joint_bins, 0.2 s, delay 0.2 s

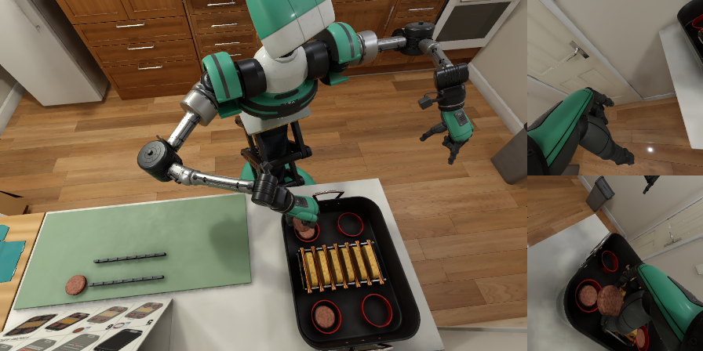R joints 79 57 -66 110 92 -63 -33, 497 -121 124, 20 -3 -98, 21 98 2, 35, tips 15 13 125, 15 81 126, 6 43 67, -10 41 61, -22 40 55. L joints 86 87 -62 122 72 -78 46, 469 351 200, 0 0 -100, -98 -17 0, 63, tips 15 7 124, 15 -100 126, 6 -43 74, -10 -41 66, -21 -39 59. Torso joints 244. Base. Camera 710 -313 846, -48 17 -86, 37 93 -2

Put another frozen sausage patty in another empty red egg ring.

134 95 120 100 131 126 111 54 128 128 128 128 128 128 128 128 128 128 128 128 128 128 128 128 128 128 128 128 128 128 166 128 128 128 128 128 128 128 128 128 128 128 128 128 128 128 129 128 128 128
